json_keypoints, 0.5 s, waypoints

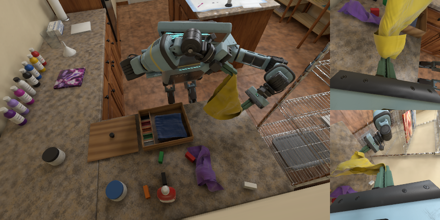R 512 44 1329, 28 77 -57, 20 53 82, 2. L 523 171 1050, 11 -70 -71, -99 -17 1, 2. Base. Camera 932 -287 1763, -57 7 -82, 19 98 -5
{"right": {"points": [478.2, -49.0, 1397.0, 509.7, 38.1, 1320.0, 514.1, 49.7, 1338.0]}, "left": {"points": [509.3, 255.2, 1134.4, 512.0, 169.4, 1049.8, 533.4, 173.1, 1049.6]}, "base": [0.0, 0.0, 0.000]}

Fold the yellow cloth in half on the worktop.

{"right": {"points": [478.2, -49.0, 1397.1, 509.9, 38.5, 1320.7, 513.9, 49.2, 1337.2]}, "left": {"points": [509.3, 255.3, 1134.5, 492.2, 166.2, 1050.0, 553.1, 176.4, 1049.5]}}
